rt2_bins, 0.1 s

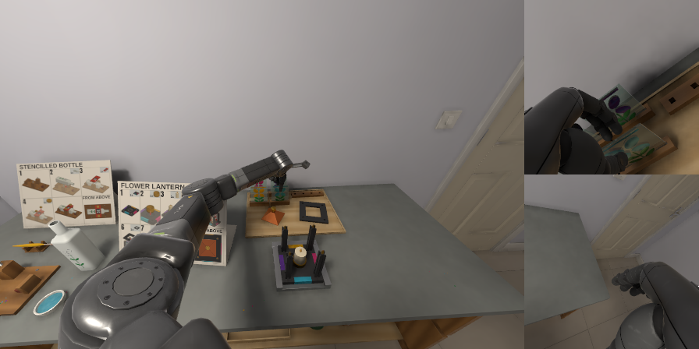R 418 -127 521, 0 0 -100, 100 0 0, 96, tips 15 -12 123, 21 106 124, 4 106 125, -13 107 122, -28 104 102. L 614 482 118, 0 0 -100, -70 -72 0, 21, tips 15 -29 125, 23 -64 125, 6 -65 126, -10 -40 66, -21 -39 59. Base. Head 44 31. Camera 75 64 631, 59 59 -54, 70 -72 -3

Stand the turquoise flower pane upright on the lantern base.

0 128 128 128 128 128 128 0 128 128 128 128 128 128 128 128 128 128 128 128 128 128 128 128 128 128 128 128 128 200 128 128 128 128 128 128 128 128 128 128 128 128 128 128 128 128 128 128 128 128
